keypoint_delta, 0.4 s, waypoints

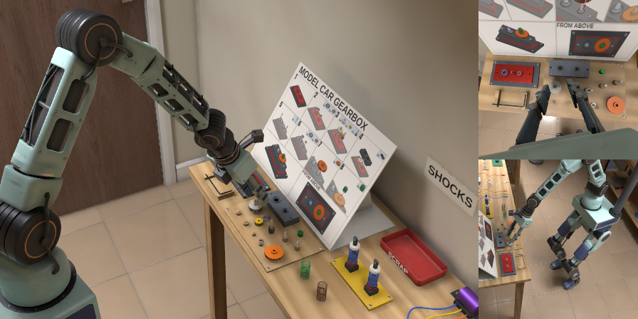R 29 1037 1168, 35 90 26, 69 -6 -72, 42. Base. Camera 1104, -1 62 78, 100 1 0

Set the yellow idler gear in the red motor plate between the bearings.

R490522464545484506515491484 B500500500
